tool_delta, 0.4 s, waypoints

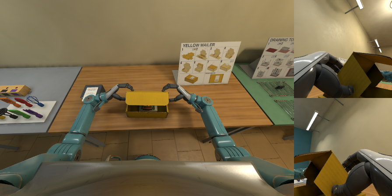R 108 462 348, -94 35 -4, -28 -66 70, 43, tips 14 18 124, 21 76 125, 4 76 125. L -98 461 351, 94 34 -7, -29 66 -69, 39, tips 15 -21 124, 22 -76 125, 4 -74 125. Base. Head 0 55. Camera 593, 0 82 58, 100 0 0

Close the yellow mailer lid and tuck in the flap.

R501486505501502505497t500501500i500496500m500499500 L501516505498502495496t501498500i499503500m500502499 B500500500
